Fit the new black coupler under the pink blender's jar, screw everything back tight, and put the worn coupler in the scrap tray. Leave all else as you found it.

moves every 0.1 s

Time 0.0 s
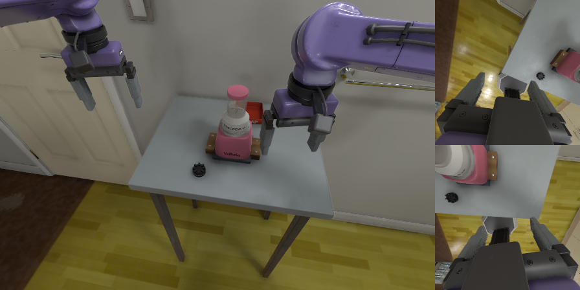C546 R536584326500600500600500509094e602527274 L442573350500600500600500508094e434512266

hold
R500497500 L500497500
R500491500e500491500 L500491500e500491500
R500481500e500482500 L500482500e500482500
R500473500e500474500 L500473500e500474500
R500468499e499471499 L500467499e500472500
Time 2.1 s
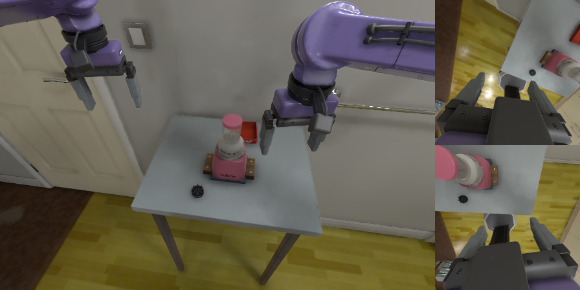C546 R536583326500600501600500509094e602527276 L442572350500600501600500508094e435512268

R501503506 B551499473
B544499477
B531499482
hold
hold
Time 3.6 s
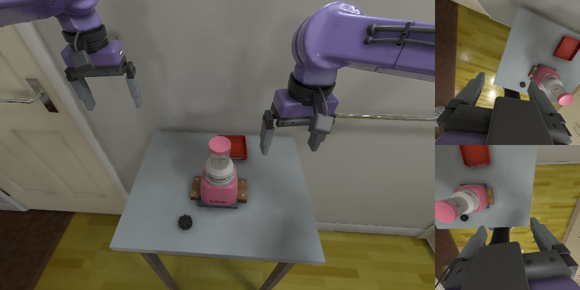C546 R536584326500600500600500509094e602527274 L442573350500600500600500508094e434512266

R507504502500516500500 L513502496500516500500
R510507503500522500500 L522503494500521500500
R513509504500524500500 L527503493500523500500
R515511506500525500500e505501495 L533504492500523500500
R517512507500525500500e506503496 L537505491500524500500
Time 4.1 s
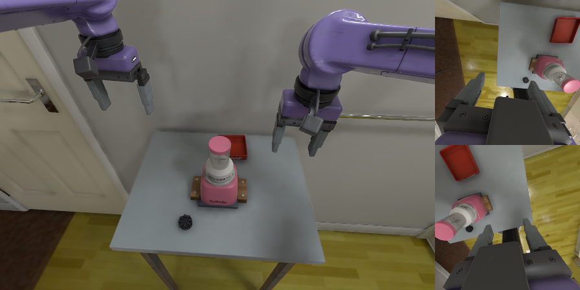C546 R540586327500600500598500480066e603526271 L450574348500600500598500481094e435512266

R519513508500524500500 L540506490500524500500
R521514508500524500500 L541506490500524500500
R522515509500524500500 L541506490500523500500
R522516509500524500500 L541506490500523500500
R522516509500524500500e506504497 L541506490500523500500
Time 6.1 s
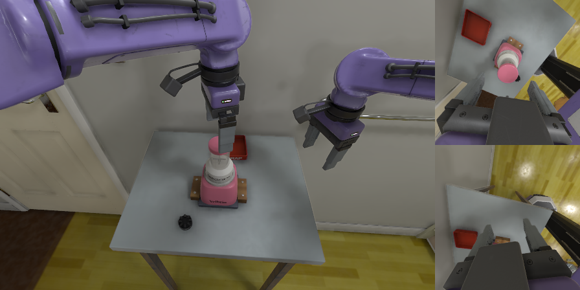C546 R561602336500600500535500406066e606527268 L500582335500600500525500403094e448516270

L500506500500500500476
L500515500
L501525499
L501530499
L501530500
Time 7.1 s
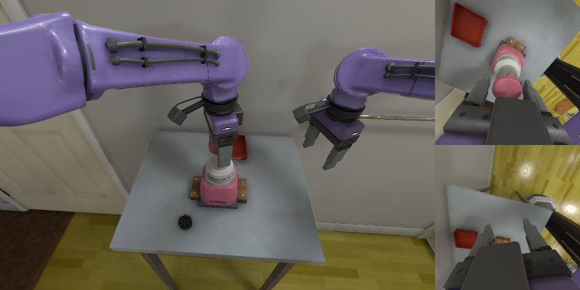C546 R561601336500600500535500406066e606527268 L500597335500600500525500403070e450518273

hold
hold
hold
hold
L501500500500500500460
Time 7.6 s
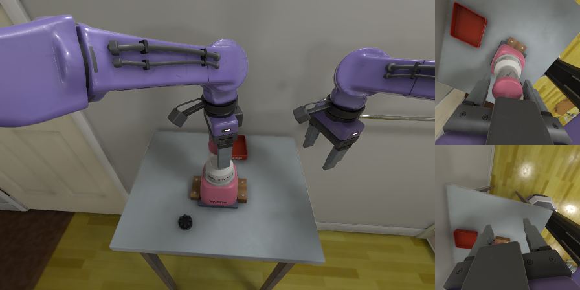C546 R561601336500600500535500406066e606527268 L500598335500600500525500403070e450518273

L501500500500500500460
L501500500500500500460
L501500500500500500490
L501500500500498500490
L501500500500488500490
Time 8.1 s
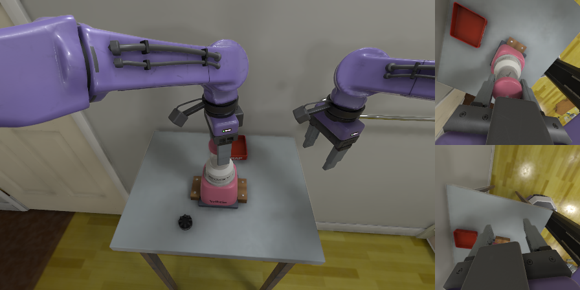C546 R561601336500600500535500406066e606527268 L501598335500600500525500403052e450519273

L501500500500475500500e507498496
L501499500500456500500e506499496
L501499500500442500500e504499497
L501499500500433500500e503500498
L501499500500430501500e501500500
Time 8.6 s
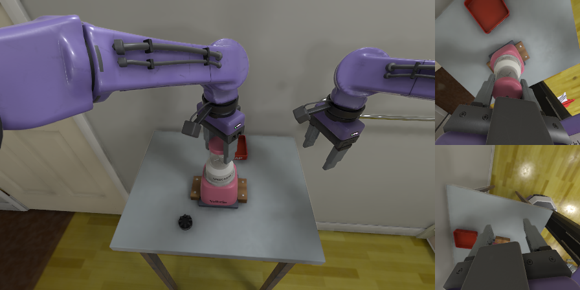C546 R561601336500600500535500406066e606527268 L501598335500600500576500435052e452518272

L501499500500430501500e500500501
L500499500500431501500e499500501
L500499500500431501500e501500500
L500499500500431501500e501501500
L500499500500431501500e501501500
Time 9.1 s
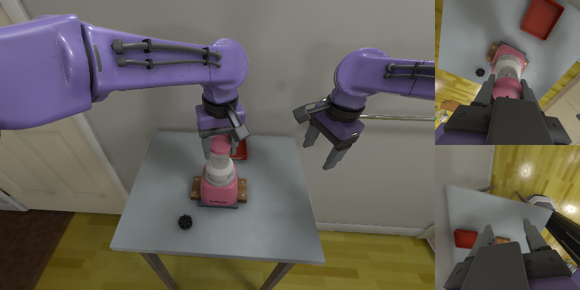C546 R561601336500600500535500406066e606527268 L501598335500600500595500530052e451518272

L500499500500435501500e500501501
L500497500500453501500e498501502
L501496500500475500500
hold
hold
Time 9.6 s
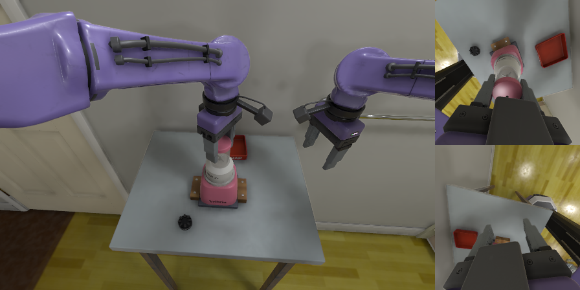C546 R561601336500600500535500406066e606527267 L501596335500600500560500580052e451518272

hold
hold
L500490500
L499480500
L496467500
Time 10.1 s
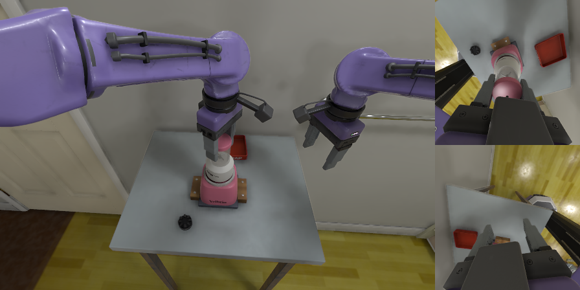C546 R561601336500600500535500406066e606527267 L501594335500600500560500580052e450517272

L491461499500501500500
L478467498500506500500e479491493
R498500500500501500487 L463478497500513500500
R487500500 L448491497499517500500
R473500500 L439499496499519500500
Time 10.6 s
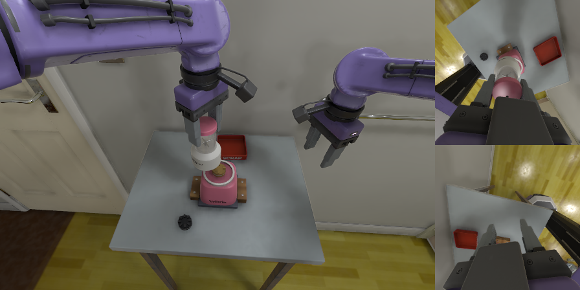C546 R560601336500600500534500406053e605526268 L490582335500600500569500572052e440513268

R457500499e476489516 L434503496499519500500
R447500499500501499500e468487520 L433504495500519501500e447499489
R439500499e462487522 L433504495500520501500
R435500499500501500500e457487522 L434505496500520501500
R433500499500501501500e455490521 L433505496500520500500
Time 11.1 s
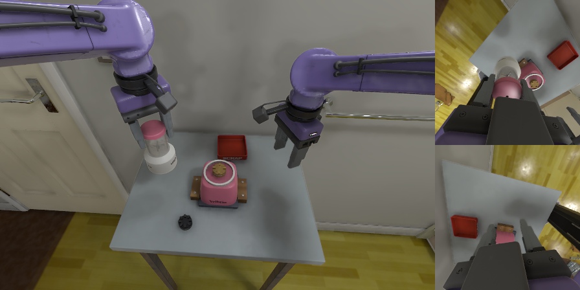C546 R539602336501600499533499406053e591521276 L462584333500600500587500549052e418513264

R433500499e453492520 L434505496500519500500
R435500499501501501500e453495518 L434504495500519500500
R437500499e453497517 L435504495499519501500
R442503499500501501500e456501515 L436504495499519501500
R448506499500501501500e460503514 L440504496499519501500
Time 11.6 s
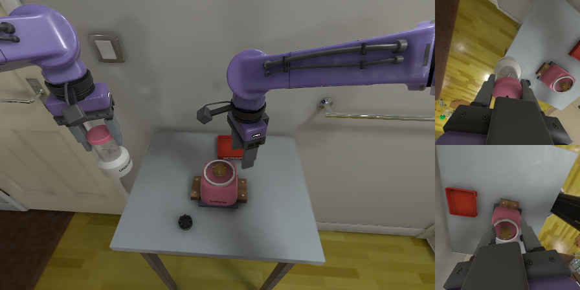C546 R512602336501600500532500405053e572519284 L435586332500600500597500523052e398520257

R461515500e468507513 L448504497500519500500
R474523500501501500500e477508512 L458502498500519500500
R487528500 L474501498500513501500
R495527500500501501500 L488500499500507501500
R500523500500501501500
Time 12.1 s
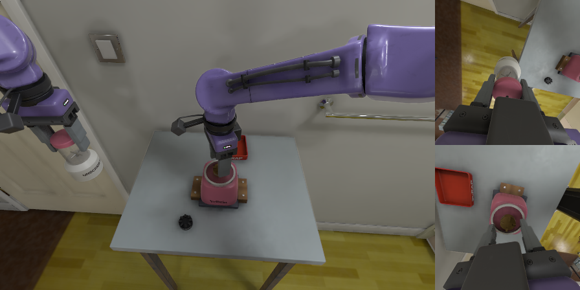C546 R501611335501600500531500405053e562522289 L418587331500600500600500500052e388527253

R501517500
R501510499
hold
R500501500
hold
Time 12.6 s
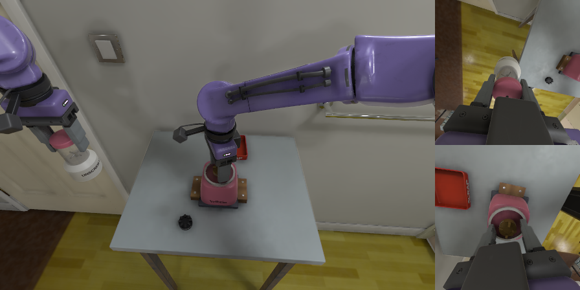C546 R501615335500600500530500405053e561523290 L418587331500600500600500500052e388527253

hold
hold
R500500500500500500469
hold
hold
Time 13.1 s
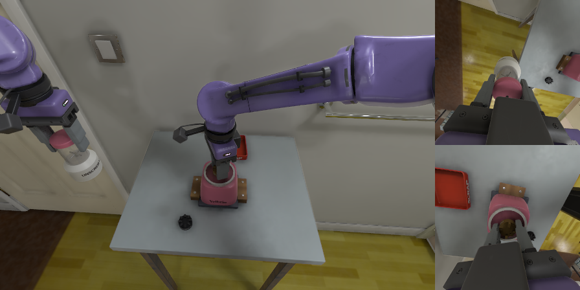C546 R501616335500600500530500405035e561523291 L418587331500600500600500500052e387527253

hold
R500500500500498500500
R500500500500489500500
R500500500500476500500e510508507
R500500500500458500500
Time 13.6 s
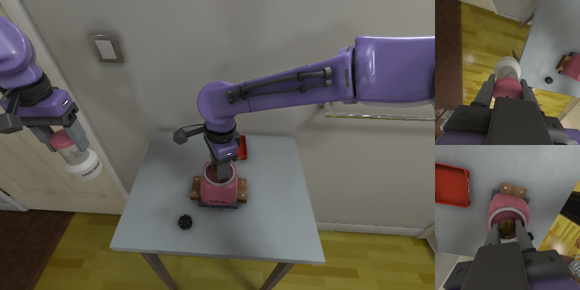C546 R501616335500600500539500408035e562524291 L418587331500600500600500500052e387527253

R500500500500444500500e520519516
R500500500500436500500
R500500500500434500500e521524517
R500500500500434500500
R500500500500434500500e518526515
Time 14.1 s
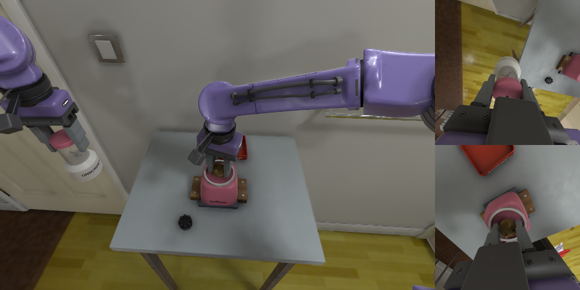C546 R501616335500600500596500472034e570532298 L418587331500600500600500500052e387527253

R500500500500434500500
R500500500500434500500e514526513
R500500500500434500500
R500500500500434500500e511526511
R500500500500433500500
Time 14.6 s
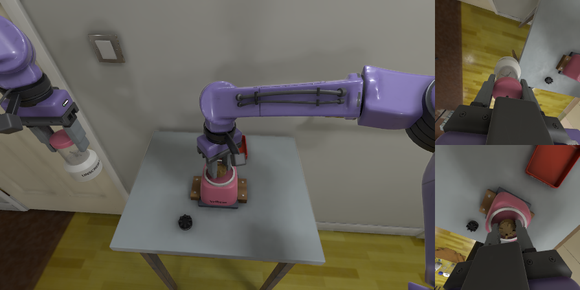C546 R501616335500600500577500564034e576543303 L418587331500600500600500500052e387527253

R500500500500433500500e509526509
R500500500500433500500
R501500500500434500500e506525508
R501500500500434500500
R501500500500434500500e504525507
